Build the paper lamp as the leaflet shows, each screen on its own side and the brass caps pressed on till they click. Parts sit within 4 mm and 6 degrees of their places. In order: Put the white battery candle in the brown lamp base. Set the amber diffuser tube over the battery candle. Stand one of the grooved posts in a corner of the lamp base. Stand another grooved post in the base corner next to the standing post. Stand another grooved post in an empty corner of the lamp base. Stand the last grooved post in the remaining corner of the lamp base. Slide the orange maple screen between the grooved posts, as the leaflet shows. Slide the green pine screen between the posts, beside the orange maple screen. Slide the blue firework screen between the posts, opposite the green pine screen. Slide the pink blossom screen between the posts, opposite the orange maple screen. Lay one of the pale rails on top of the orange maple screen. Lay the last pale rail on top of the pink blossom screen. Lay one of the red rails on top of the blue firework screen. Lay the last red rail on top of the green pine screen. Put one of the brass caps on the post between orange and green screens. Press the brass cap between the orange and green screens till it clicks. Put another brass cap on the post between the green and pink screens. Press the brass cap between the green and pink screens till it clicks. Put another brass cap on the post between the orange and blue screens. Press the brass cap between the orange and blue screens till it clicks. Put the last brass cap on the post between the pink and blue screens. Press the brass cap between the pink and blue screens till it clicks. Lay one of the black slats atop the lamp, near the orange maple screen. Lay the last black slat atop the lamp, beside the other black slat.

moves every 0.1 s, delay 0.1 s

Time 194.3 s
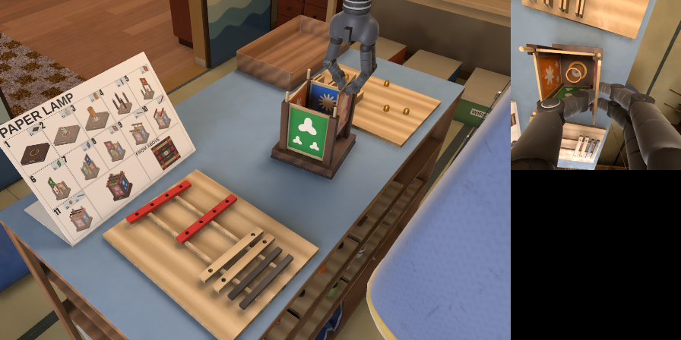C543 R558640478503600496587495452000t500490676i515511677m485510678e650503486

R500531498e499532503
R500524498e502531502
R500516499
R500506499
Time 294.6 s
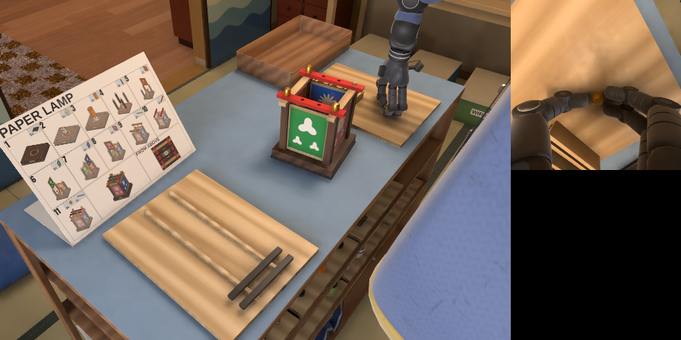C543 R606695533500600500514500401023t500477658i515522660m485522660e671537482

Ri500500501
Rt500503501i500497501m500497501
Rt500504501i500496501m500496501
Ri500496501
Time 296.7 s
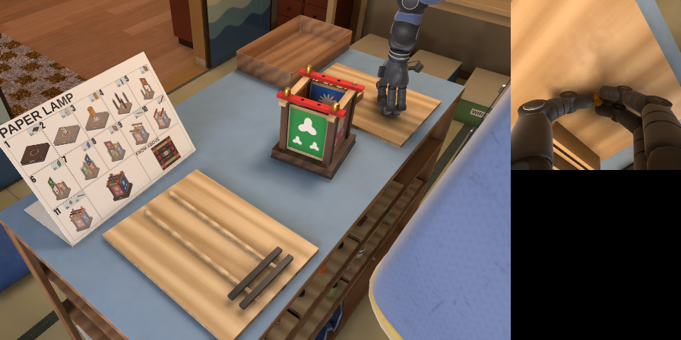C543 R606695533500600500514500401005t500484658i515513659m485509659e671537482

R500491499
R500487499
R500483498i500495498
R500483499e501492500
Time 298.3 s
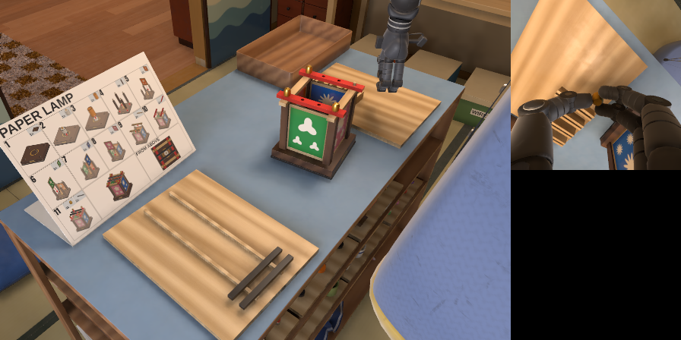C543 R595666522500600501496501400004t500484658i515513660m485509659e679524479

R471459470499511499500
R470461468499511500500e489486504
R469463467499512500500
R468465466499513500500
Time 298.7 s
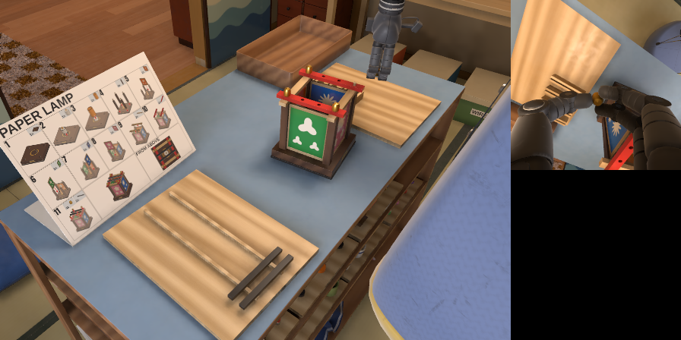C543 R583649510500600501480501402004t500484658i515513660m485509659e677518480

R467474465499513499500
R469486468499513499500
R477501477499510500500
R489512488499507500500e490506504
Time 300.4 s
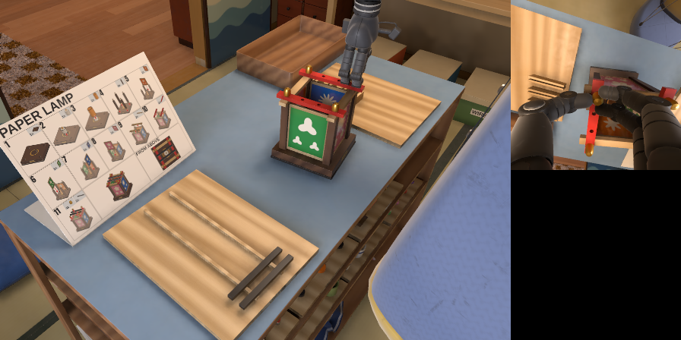C543 R566645493502600499456500410004t500484658i515513660m485509660e663518485

hold
hold
R500498499
hold
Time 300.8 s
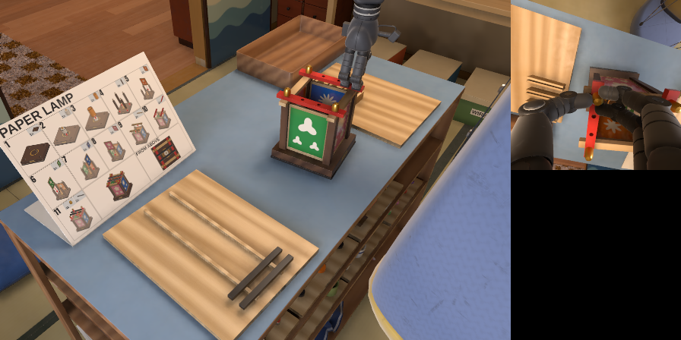C543 R566647493502600499456500410004t500484658i515513660m485509660e663519485

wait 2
R499500498
Rt500503499i500496498
R500500499t500501500i500499500m500499500
R500499499t500499500i500501500m500501500
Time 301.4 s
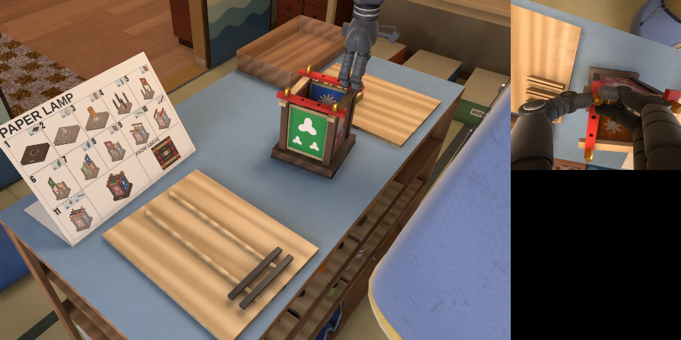C543 R566647493502600499456500410005t500484659i515513660m485509660e663519485

Rt500498500i500502500m500502500
Rt500497500i500503500m500504500
Rt500496500i500504500m500505500
Rt500494500i500507500m500512500
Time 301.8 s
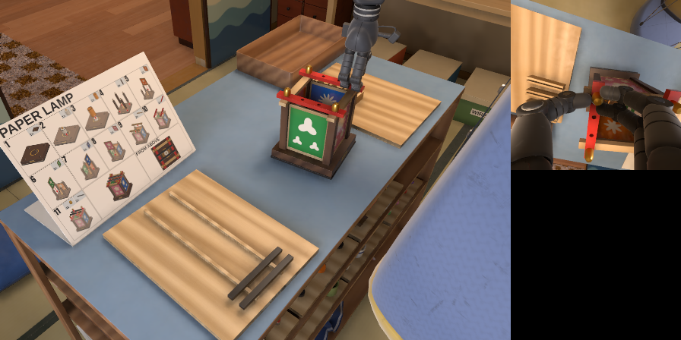C543 R566648493502600499456500410010t500481659i515516660m485512660e663519485

Rt500497500i500505500m500509500
Rm500506500
hold
R499497498
R499490497
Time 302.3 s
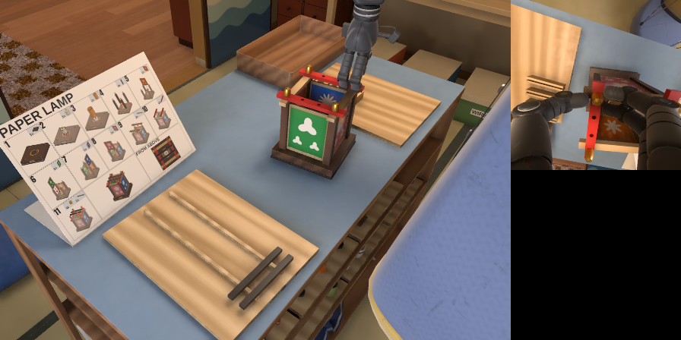C543 R566648493502600499456500410021t500478659i515521660m485521660e663519485

R499483496
R497483492
R496489487
R495497488
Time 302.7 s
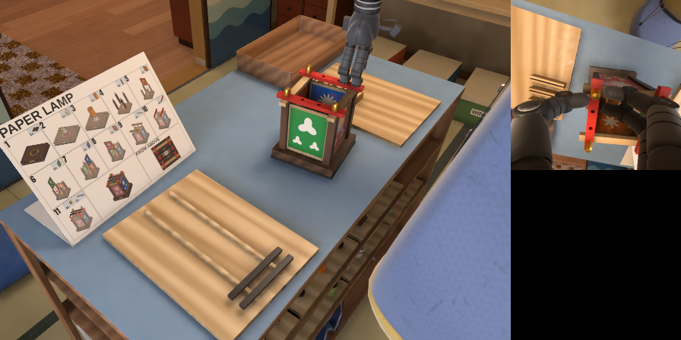C543 R565643492501600500456500410021t500478659i515521660m485521660e664517485

R496503492
R498507496
R500508498e498502501
Re499502500
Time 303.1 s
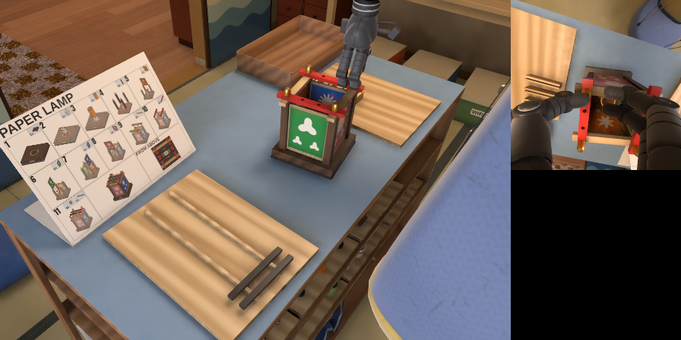C543 R564643489502600500456500410020t500478658i515521660m485521660e662518485

R500504498t500498502
Rt500497503
hold
Rt500496505
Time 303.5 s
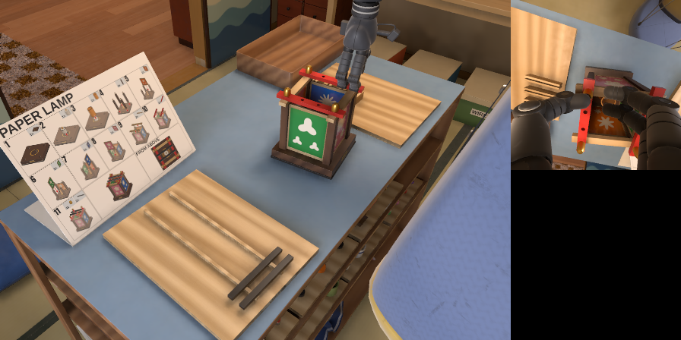C543 R564644489502600500456501410019t500480656i515521660m485521660e662517485

R501503498
R501501498t500495505
R501492498t500495505
R501482498t500496505
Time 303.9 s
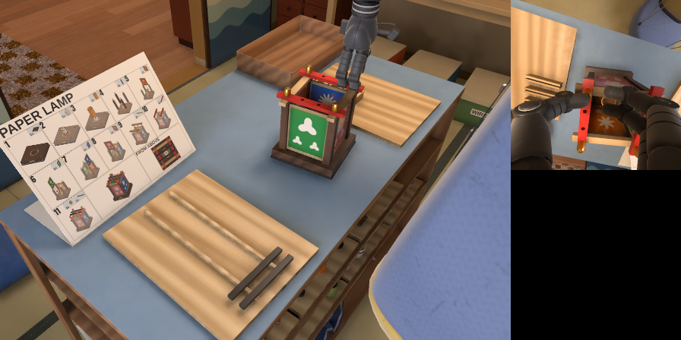C543 R564643489502600500456501410021t500478658i515521660m485521660e662517485

R500476498t500499501
R500477498t500502498
R500486498t500503497
hold
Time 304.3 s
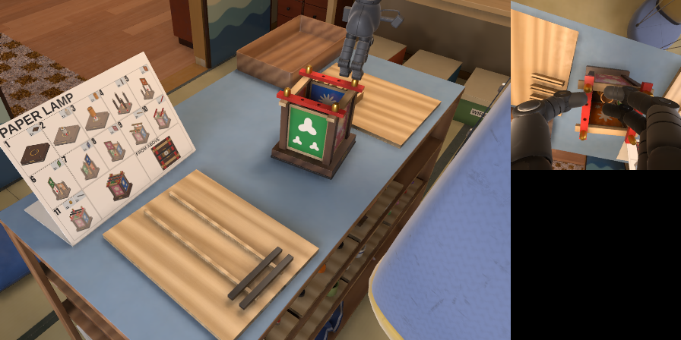C543 R564635489501600500456500410023t500476660i515521660m485521660e664514484

hold
R499499499
hold
hold
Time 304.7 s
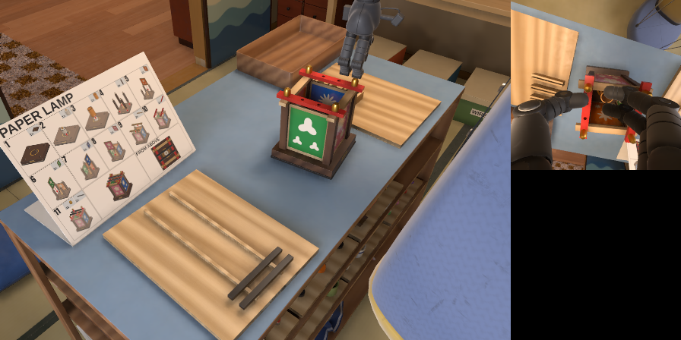C543 R564635489502600499456500410021t500477659i515521660m485521660e664514484

hold
R500498498t500492507i500508507m500508507
Rt500473518i500529518m500529518
Rt500450519i500547519m500547519
Rt500445511i500555511m500554511
Rt500460502m500538502
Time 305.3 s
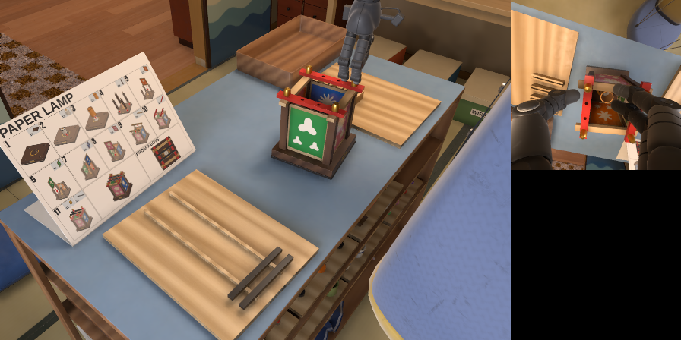C543 R564635489502600499456500410072t500452676i515547677m485547677e664514484

Rt500477497
Rt500489498i500511498m500512498
Ri500507498
R499497497t500504500i500498499m500498499
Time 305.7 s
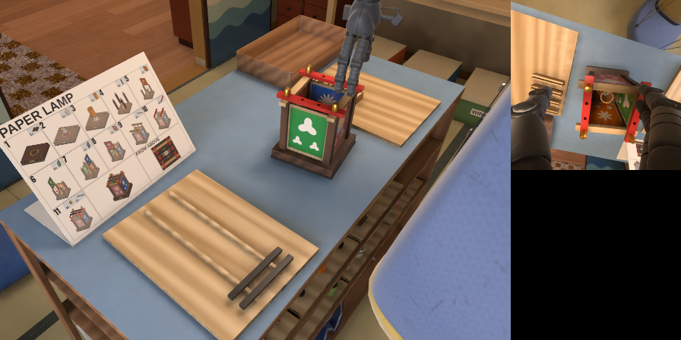C543 R564635489502600499456500410152t500410677i515586679m485586679e664514484

R497490494500497500500t500512500i500489500m500489500e497493500
R494484488500493500500e494480500
R486483476500488500500t500510499i500490499m500490499e485477502
R480488464500485500500t500508499i500490499m500490499e478485504
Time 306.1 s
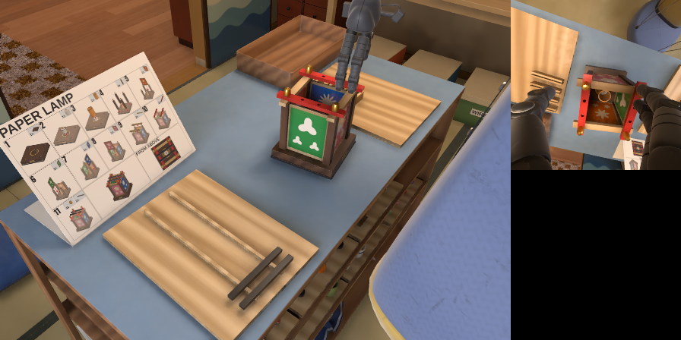C543 R563632487502600499460500408138t500418677i515579679m485580679e662510485

R475495457500484500500t500507499i500490499m500490499e473494506
R474502454500485500500t500506500i500489500m500489500e469501507
R474506452500485500500t500506500i500488500m500488500e464504507
R474508452500485500500t500507500i500488500m500487500e462505507
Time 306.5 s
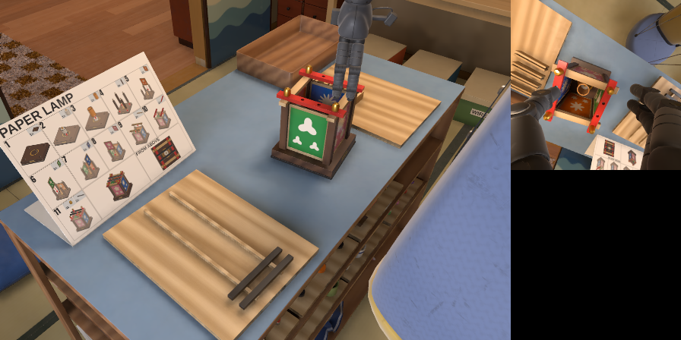C543 R553630470502600500481501402118t500427677i515567678m485568678e650505487

R474510452499486500500t500508500i500488500m500488500e460508506
R474511453499486501500t500509500i500488500m500488500e461509505
R475514454499486501500t500509500i500488500m500488500e458512503
R475514454500487500500t500509500i500488500m500488500e455511503
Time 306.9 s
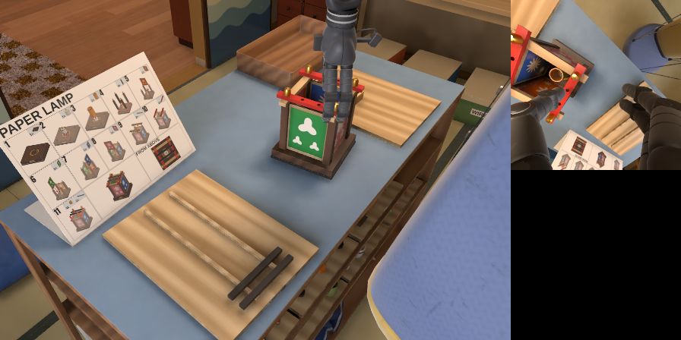C543 R542634451502600501503500400094t500436677i515553678m485553678e631507490

R475516454500487500500t500509500i500488500m500488500e453514501
R474516455500487501500t500509500i500488500m500488500e452516498
R475518454499487501500t500511500i500488500m500488500e453518496
R476517455499487500500t500512500i500488500m500488500
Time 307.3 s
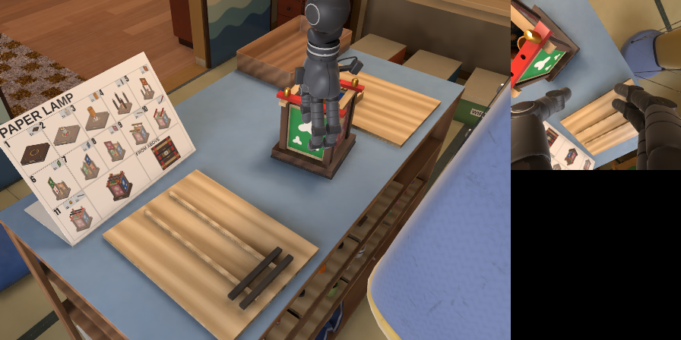C543 R532642432501600501522501402069t500447677i515539678m485539678e608512490

R476519456500487500500t500512500i500488500m500488500
R476520456500487501500t500512500i500488500m500488500
R476521456500487501500t500512500i500488500m500488500
R477521457500487501500t500512500i500488500m500489500e454522485
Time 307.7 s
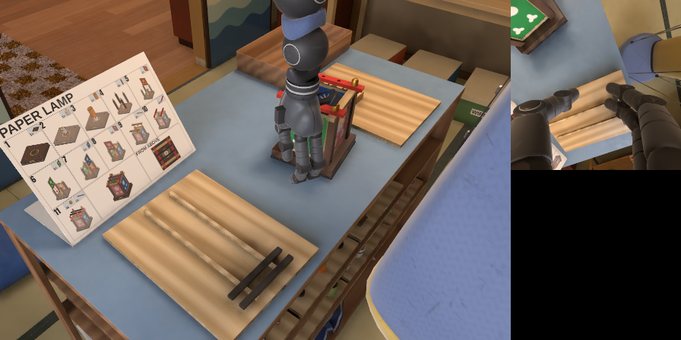C543 R521650414501600501541500409041t500461677i515525678m485525678e585521485

R477524457500487500500t500513500i500495500m500495500e453522483
R477525458500487500500t500512500i500495500m500495500e455525480
R477527459500487501500t500513500i500498500e459527479
R478528461500486501500t500502499i500496499m500496499e463527479
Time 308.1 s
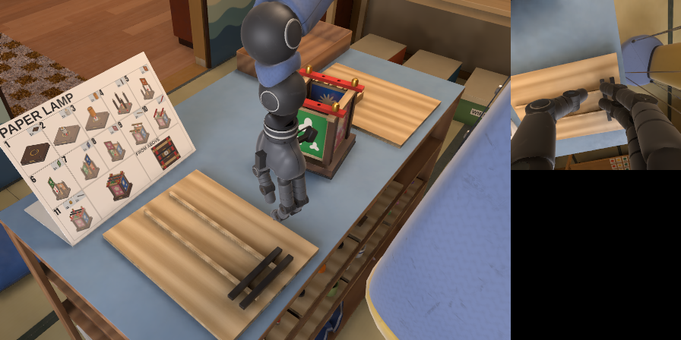C543 R510662394501600501559500420014t500478677i515515678m485515678e558533474

R482531465500487501500t500503498i500495498m500495498e468528479
R485531472500488501500t500501500i500499500m500499500
R491526482500491501500t500506499i500498499m500498499
R495520490500494501500t500507498i500497499m500497499e500525495
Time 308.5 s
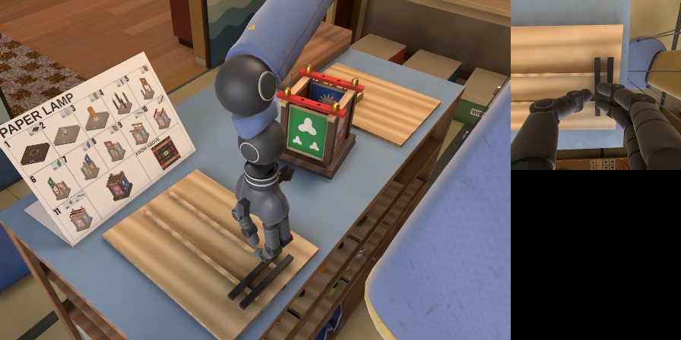C543 R503676381501600501573500432006t500483676i515511677m485511677e546544466

R498511495t500507497i500496498m500496498e507520501
R500503498500499500500t500498501i500502501m500502501e506510502
Rt500497503i500504502m500504502
hold
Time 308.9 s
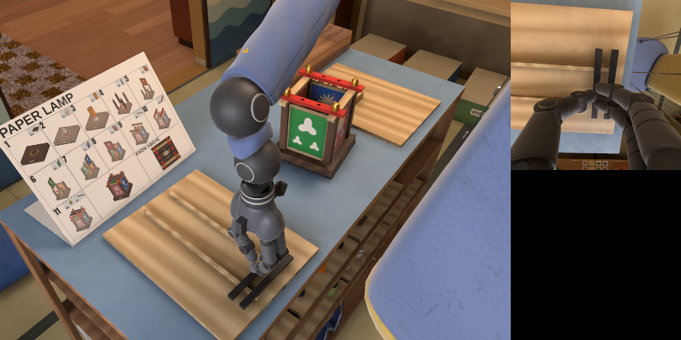C543 R502680380500600501576500435000t500489674i515509676m485509676e547549465

Rt500499501
hold
hold
hold
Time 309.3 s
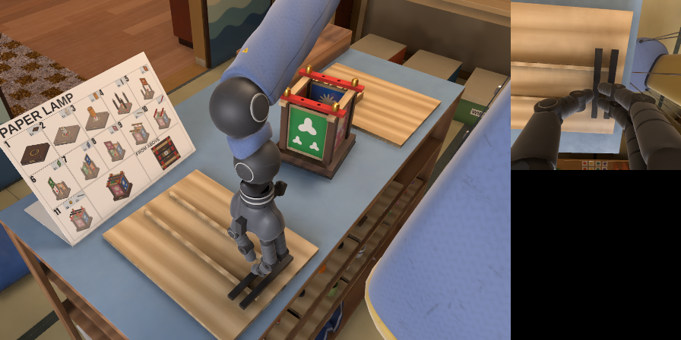C543 R502680380500600501576500435005t500485677i515513678m485513678e547549465

hold
R500500499
hold
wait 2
R499508499
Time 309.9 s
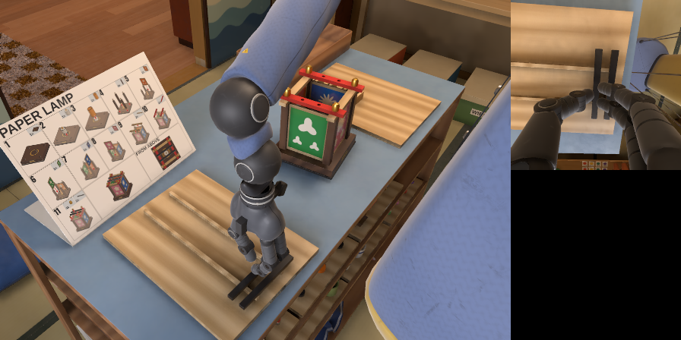C543 R502680380500600501576500435005t500485677i515513678m485513678e547549465

R499516498499500500500
R500517498
R501513499
R500507499
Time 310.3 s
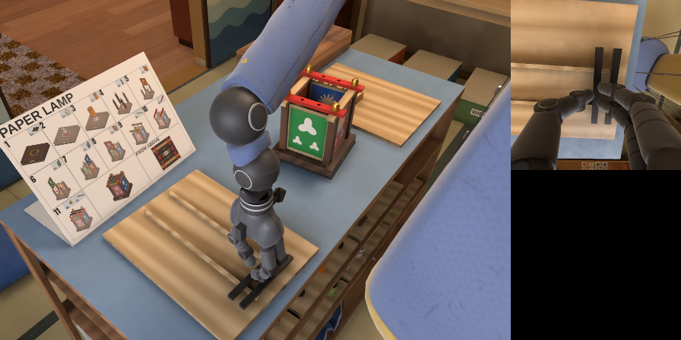C543 R502685380501600500576500435005t500485677i515513678m485513678e548553465

hold
R495500503
R491500507
R489500509
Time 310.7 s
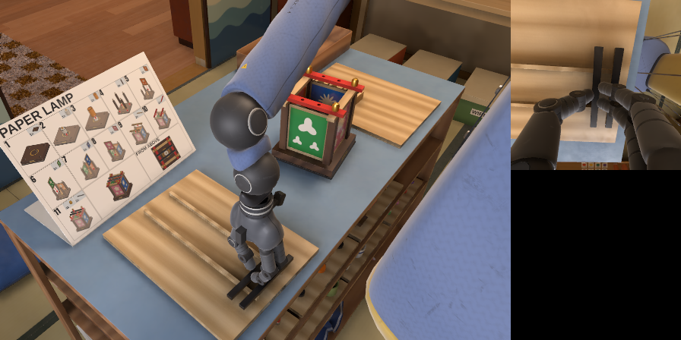C543 R501687380500600500576500435006t500485677i515513678m485513678e549555465

R490499508t500501500
R493493505
R497486501t500497500i500504499m500504499
R500482499t500491500i500509500m500509500e500485504
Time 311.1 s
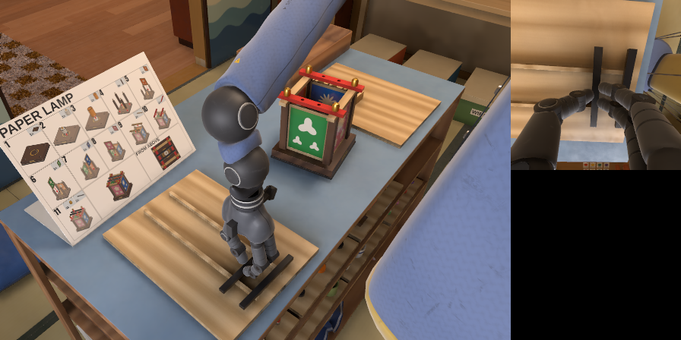C543 R497686384501600500576499435005t500485677i515513678m485513678e549553465

R500483498t500492500i500508500m500508500
R500490499
R500496499
R500499499
